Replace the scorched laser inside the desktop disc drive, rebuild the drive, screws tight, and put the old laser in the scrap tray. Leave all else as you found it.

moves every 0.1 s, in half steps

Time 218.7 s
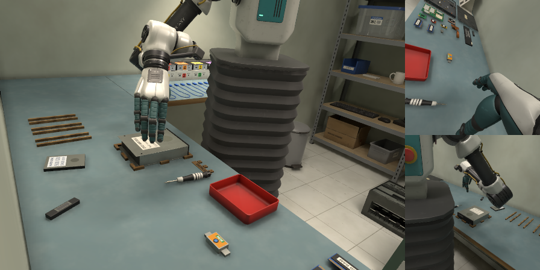C523 R480566414500600500508500400096t515488623i521606624m504606625r487607622l472604602e457542512

R503498499
R503492499
R503478499e494478501
R503462499e499462502
R503452499e501452503
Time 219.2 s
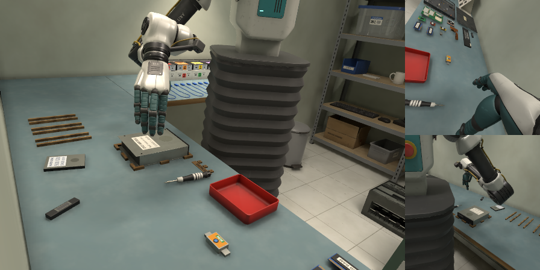C523 R480560414500600500508500400096t515488623i521606624m504606625r487607622l472604602e456538511

R503462499e502458504
R503478499e501472503
hold
hold
hold
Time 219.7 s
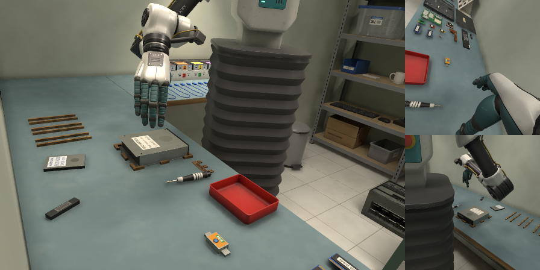C523 R480557414500600500508500400096t515488623i521606624m504606625r487607622l472604602e457533512

hold
hold
E507500
E530501
E560501
E584502
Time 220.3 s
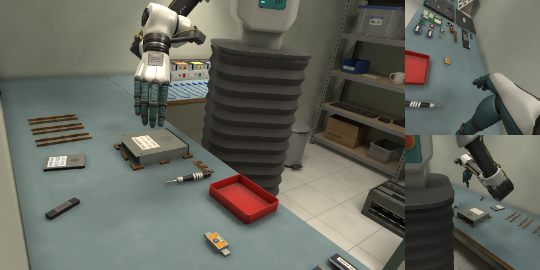C523 R480557414500600500508500400096t515488623i521606624m504606625r487607622l472604602e457533512

E588502
E568501
hold
hold
hold
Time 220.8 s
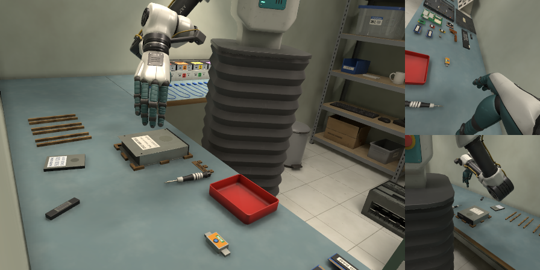C523 R480557414500600500508500400096t515488623i521606624m504606625r487607622l472604602e457533512

hold
hold
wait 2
B500501498
B501506491
B502512480
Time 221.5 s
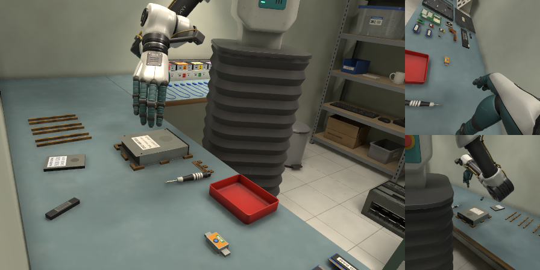C523 R479557415501600500506500400096t515488623i521606624m504606625r487607622l472604602e458533513

B503519469
B504525459
B505530450
B507534443
B508538436
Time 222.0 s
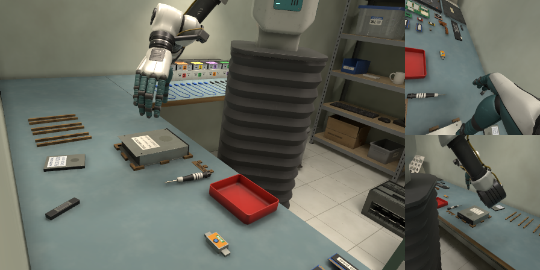C523 R479557428500600500488500401096t515488623i521606624m504606625r487607622l472604602e473534526

B509542430
B509545425
B510546423
B510547421
B510548420
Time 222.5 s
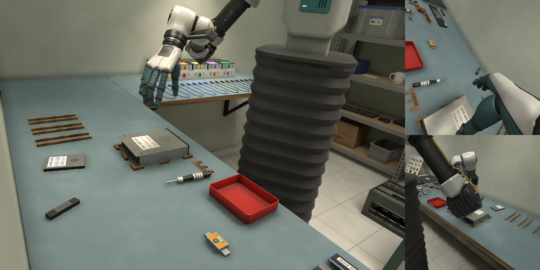C523 R481557448500600500460500408096t515488623i521606624m504606625r487607622l472604602e503533544

B510546422
B510545424
B509543429
B507540434
B507535441
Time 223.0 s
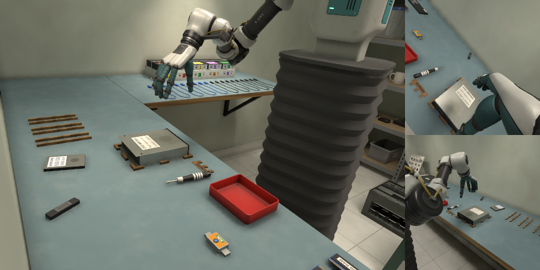C523 R488557466500600500437500423096t515488623i521606624m504606625r487607622l472604602e536533552

B506530449
B504525458
B503520467
B502513477
B501507488
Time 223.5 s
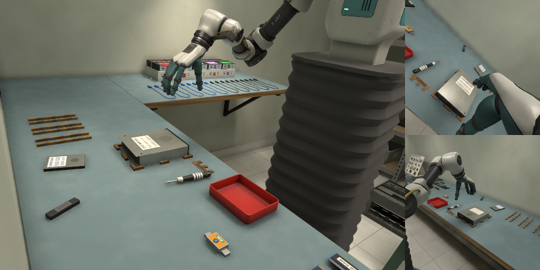C523 R493557473500600500427500431096t515488623i521606624m504606625r487607622l472604602e554532554

hold
hold
hold
hold
hold
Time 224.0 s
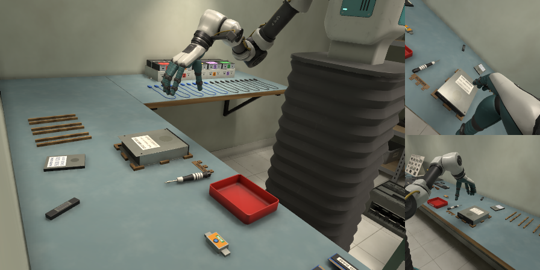C523 R493557474500600500427500432096t515488623i521606624m504606625r487607622l472604602e555533553

hold
Ri499500500m500493500r500499500
Ri497500500m500467494r500480501l501492504
Ri495500500m501445473r501448487l503463506
Ri495500500m502450457r502438457l507439486
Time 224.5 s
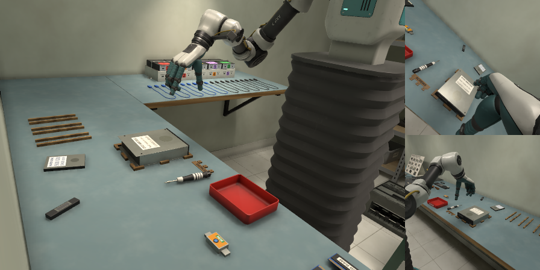C523 R493557474500600500427500431079t515488623i517605624m505559608r488566616l474578609e555533553

Rm502473461r502459447l506448460
Rl504475456
Rm500498493r501499488l501496474
Rm500500495r501500498
Rr500500498
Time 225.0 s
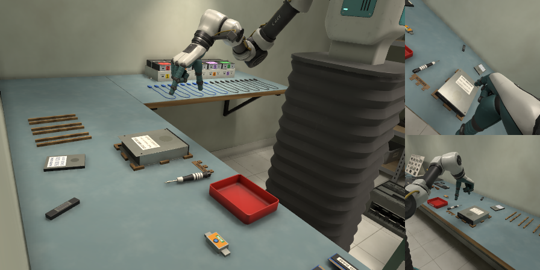C523 R493557473500600500427500431072t515488623i515605624m506544576r490540569l479539563e555533553

Rl500500498
Rr500500498
R499502496502496500500t500507502i500488502r500501498l500500497
R493514491510484501500t500512502i500483502
R490528483516472502500t500511501i500485501
R493534473516464502500t500511500i500489500
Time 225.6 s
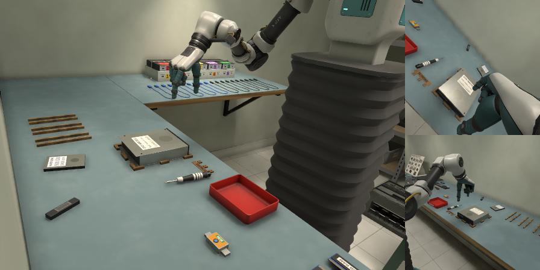C523 R492560472499600506435504424054t515498625i515589626m506544575r490540566l479539560e555537547

R499534464514460502500t500509500i500489500
R506534456510458499500t500510500i500489500
R513534449506454499500t500510500i500489500
R520534438504452499500t500509500i500495500
R527532429500450498500t500509500i500494500
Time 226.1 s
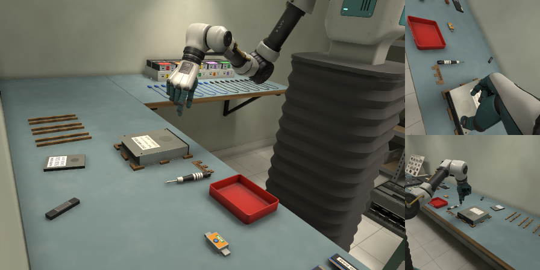C523 R493570461496599513469511405031t515513625i515574626m506544574r490541566l479539560e558545526

R532532419499446496500t500509500
R537534412495444495500t500500499i500496499
R544534405493442493500t500505499i500492499m500500498r500500499l500501499
R549532401491442493500t500502500i500498500m500500499r500499500l500501500
R556532394489438491500t500507499i500495499m500500499r500500499l500500499
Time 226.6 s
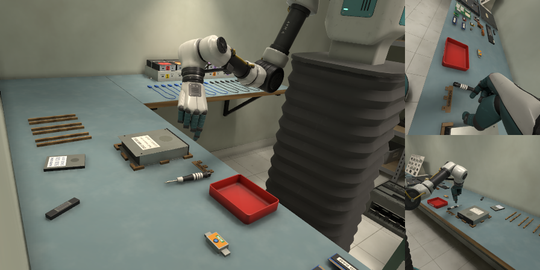C523 R504580437496600506520507402020t515521624i515567625m506544573r490540566l479539559e561546501

R555530400489442491500t500502500i500503500m500500501r500500501l500500501
R536516436493464495500t500501500
R515502478496488498500
hold
hold
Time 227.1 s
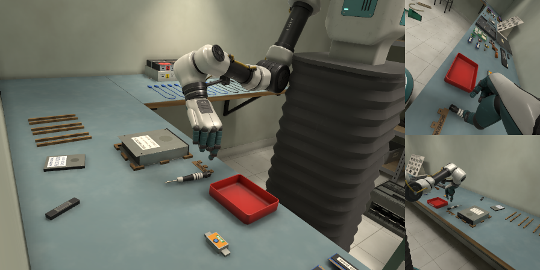C523 R511584423500600500547500411019t515523624i515570625m506544574r490540566l478539560e561543488

hold
hold
R502496498
hold
hold
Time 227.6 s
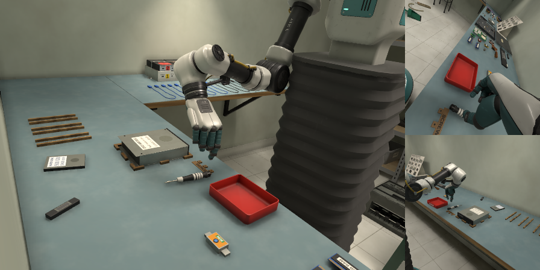C523 R511584423500600500546500411019t515523624i515570625m506544574r490540566l478539560e561543488

R502500500
R502524502
R502552502
R499568504
R499566504500498502500
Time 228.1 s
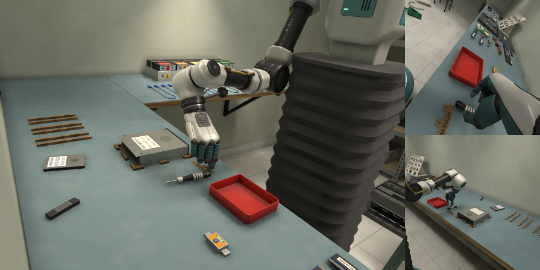C523 R511595423500600500546500411019t515523624i515570625m506544574r490540566l478539560e561543488

R500548502
R502528502
R502510500
hold
hold
hold
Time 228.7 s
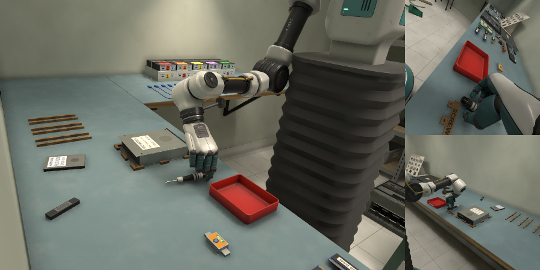C523 R511601424499600500547500412019t515523624i515570625m506544574r490540566l478539560e561543488

R502500500
R502502500
hold
hold
Rt500505500i500497500
hold
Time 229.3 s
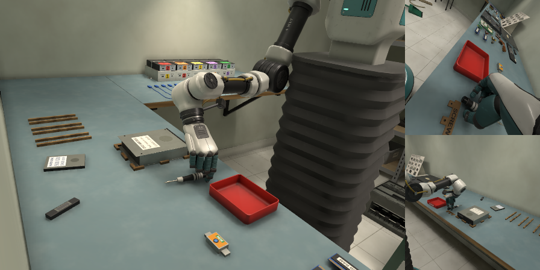C523 R511602424500600500547500412016t515526624i516569625m506544574r490540566l478539560e561543488

R502500500i500496500
Rt500504500i500496500
Rt500504500
Rt500504500i500495500
Rt500504500i500495500
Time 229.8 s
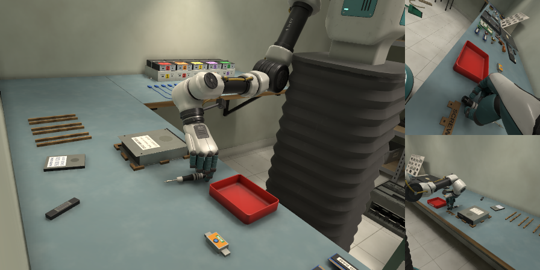C523 R511602423500600499547500412009t515532624i515566626m506544574r490540566l478539560e560543488

Rt500504500i500494500
Rt499504500i500493499
Rt500504500i501492499
Rt500500499i501496499r500500499l501500499
Rm500500499
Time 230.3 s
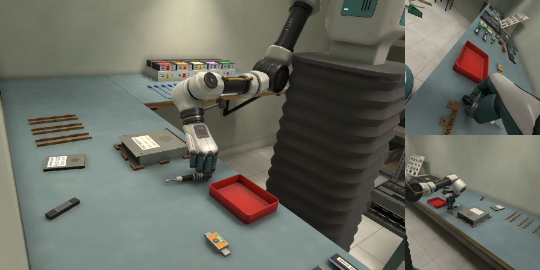C523 R511601423500600499547500412006t515533624i515564626m506544574r490540566l479539559e560543488

Rr500500498
Rt500501500i500497499l500500499
Rm500500499
hold
hold
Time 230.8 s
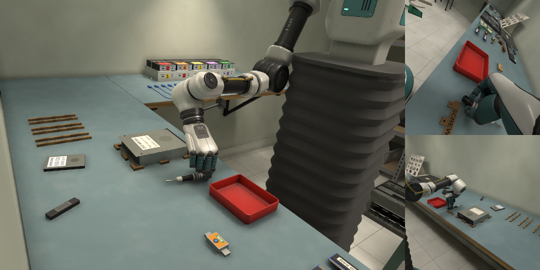C523 R511602424500600499547500412006t515533624i515563626m506544573r490540565l479539558e560543488

hold
hold
R499494506499494506500t501502500
R496488514495488509500
R494480517492482515500
R491476521490478519500
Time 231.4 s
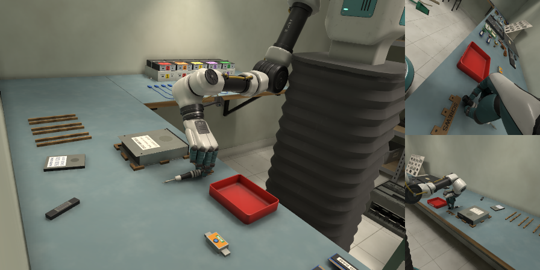C523 R509599426492600495555500417006t516533625i515563626m506544573r490540565l479539558e561544491

R489474521485474520500
R487474523483472520500
R481472520483472520500
R480472518482472518500
R478474515480472518500
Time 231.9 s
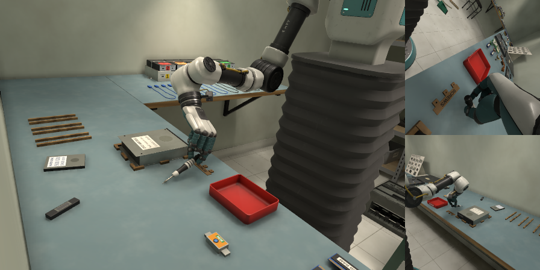C523 R503593431478594475574500433006t516533625i515563626m506544573r490540564l479539558e559545500

R476474513480472518500
R477476509480472516500
R475476507478472515500
R473478505476472513500
R473478503476472513500
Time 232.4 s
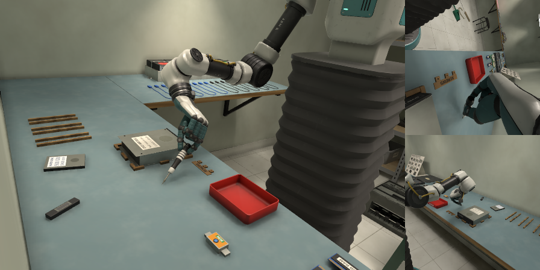C523 R496587432475583451589500455006t516533625i515563626m506544573r490540564l479539558e551543507

R476480499479476509500
R482484498483480508500
R486486496485482506500
R490490497487484504500
R494492497
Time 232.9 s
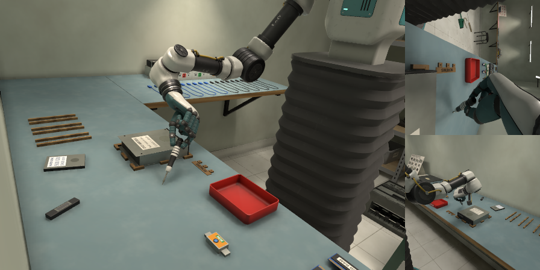C523 R492583431480574435596500470006t516533625i515563626m506544573r490540564l479539558e544539508

R498496500498498502500
hold
hold
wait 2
Rt500507498i501495499m500500499l500500499
Rt500511496i501491497m500500497r500500497l500500498
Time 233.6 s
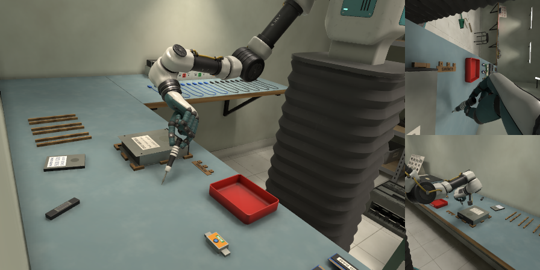C523 R491583431480573435596501470005t516533625i516562626m506544572r490540564l479539558e544539508

Rt500513496i501489497m500500497l501500497
Ri501488497m500500497r500500497
Rm500500497r500500497l501501498
Rm500500497l500501498
Ri502489496r500500498l501498499
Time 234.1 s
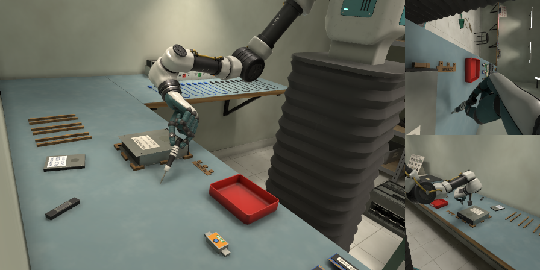C523 R491583431480573435596501470004t515534624i515562626m506544568r490540560l479540554e544539508

Rl501499500
Rm500500499l501499500
Rl501499500
hold
hold
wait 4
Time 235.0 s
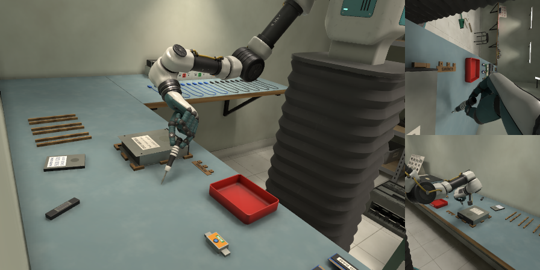C523 R491583431480573435596501470004t515534624i516562625m506544566r491540559l480538554e544539508

R493458491511506491500
R482420482524514483500
R468408468540524473500
R460424463551530466500
R461436461549528466500
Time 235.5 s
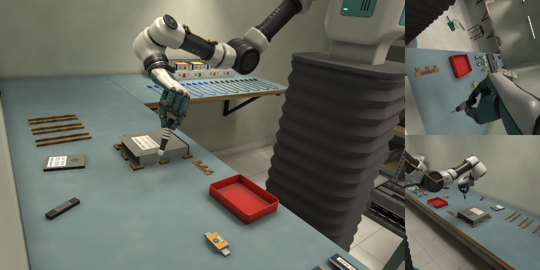C523 R484567425488592464588492453004t515534624i516562625m506544566r491540559l480538554e535530494

R464446467544526471500
R469452474538526475500
R470456484531528478500
R473464493527528481500
R472468500522530485500
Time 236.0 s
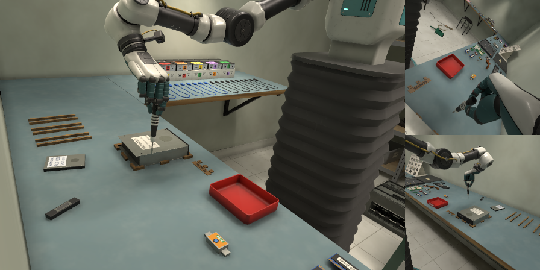C523 R476557422505600494571492430004t515534624i516562625m506544566r491540559l480538554e524508475

R474480513513536490500
R476492527504540497500
R479498538500542500500
R479500540500546502500
R474514543500552502500
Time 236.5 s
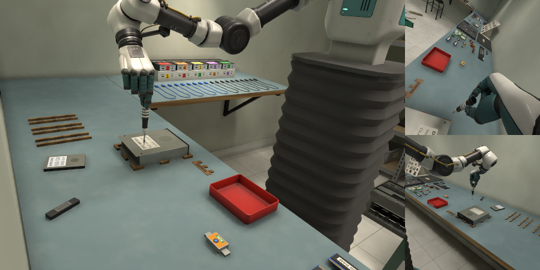C523 R468556430507600495539493408004t515534624i516562625m506544566r491540559l480538554e524514485

R477518535500544500500
R490508519500524500500
R499498504
hold
hold
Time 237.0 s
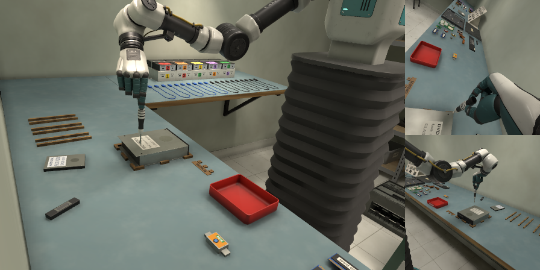C523 R466558433506600494524493403004t515534624i516562625m506544566r491540559l480538554e525520492

hold
hold
R504496502
hold
R506496501
hold
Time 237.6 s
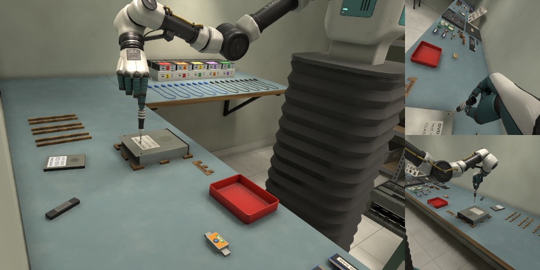C523 R466558434506600494525493403004t515534624i516562625m506544566r491540559l480538554e525520493

hold
R502496500500536500500
R504498502500572500500
R507500505500592500500
R508500503500602502500
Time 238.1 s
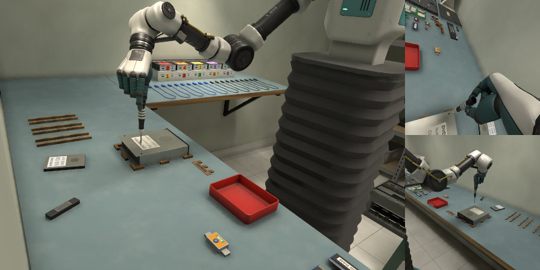C523 R466559434503600493483493402004t515534624i516562625m506544566r491540559l480538554e533530500

R508500499498608502500
R506500499498606502500
R504500499500602500500
R504502499502600500500
R506504499502602500500
